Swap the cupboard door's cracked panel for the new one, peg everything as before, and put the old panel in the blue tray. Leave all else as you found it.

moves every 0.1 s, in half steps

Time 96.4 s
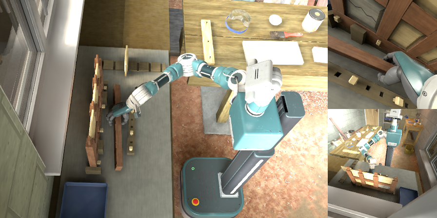C559 R491889456504598481400504499044t515536623i521594625m504594624r487595622l472596606e573850524

Rl500501499
R500496498
R500492498l501502499
R498490498500502502500
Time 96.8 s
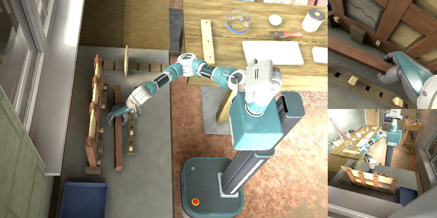C559 R491888456504598481400504499044t515536623i521594625m504594624r487595622l473595607e573850524

R498488498501502504500l500504498
R495490497501500506500
R496490499500500508500l499500500
R494492499500500508500l499500500
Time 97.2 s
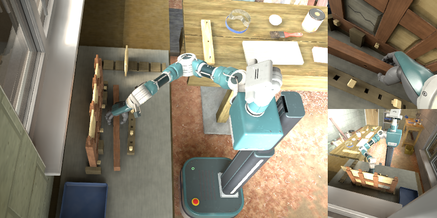C559 R489886456500598481400500499044t515536623i521594625m504594624r487595622l473596606e573850524

R496492499500500508500m500500501l499500500
R497494496500500508500
R500496498501500504500
hold
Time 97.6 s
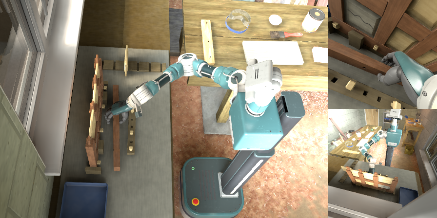C559 R488885456495598481400495499045t514535623i521594625m504595625r487595622l473595607e574850524

hold
hold
hold
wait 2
R502496498500500512500
